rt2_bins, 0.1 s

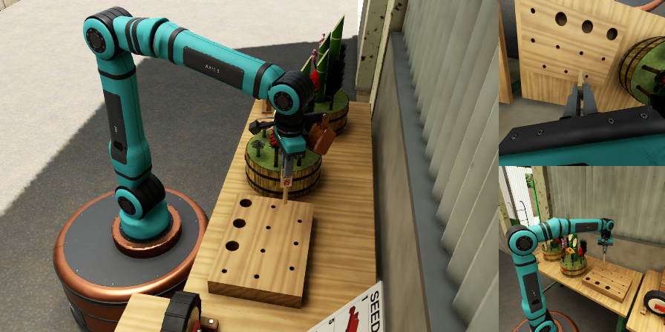R 565 -258 260, 0 0 -100, -32 95 0, 7. Camera 525 -1152 971, -5 79 -62, 100 6 0

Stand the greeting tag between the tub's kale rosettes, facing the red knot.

0 122 139 134 128 128 108 244
